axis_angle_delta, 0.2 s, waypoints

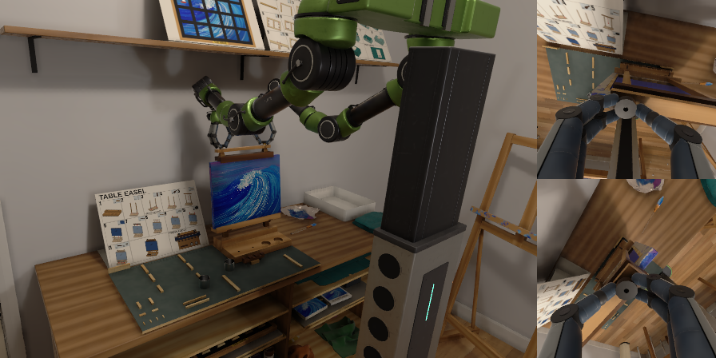R 727 -115 458, -16 0 -99, -72 -68 12, 19, tips 0 -20 144, 12 15 145, -12 16 146. L 729 105 459, -14 1 -99, 7 -100 -2, 19, tips 0 19 143, 12 -19 146, -12 -15 145. Base. Camera -544 857 773, 75 -59 -29, -61 -79 6

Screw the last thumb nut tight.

right position: 0.1 0.1 0.1; rotation: -0.12 -0.04 -0.99 9.9; gripper: 2.2; thumb: 0.0 -0.2 0.0; index: 0.0 0.2 0.0; middle: 0.0 0.2 0.0
left position: 0.0 -0.1 0.1; rotation: -0.20 0.01 -0.98 10.0; gripper: 2.1; thumb: 0.0 0.2 0.0; index: 0.0 -0.2 0.0; middle: 0.0 -0.2 0.0
base: 0.0 0.0 0.0
